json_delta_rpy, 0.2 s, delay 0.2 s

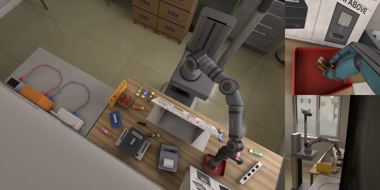R 540 376 26, 4 23 -97, 81 -58 -10, 8, tips 13 25 105, 13 54 105, 5 37 55. Base. Camera 786 12 1175, -35 -19 -92, -49 87 1

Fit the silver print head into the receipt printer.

{"arm": {"position": {"x": 0.2, "y": 0.1, "z": 18.0}, "grip": 0.19}}
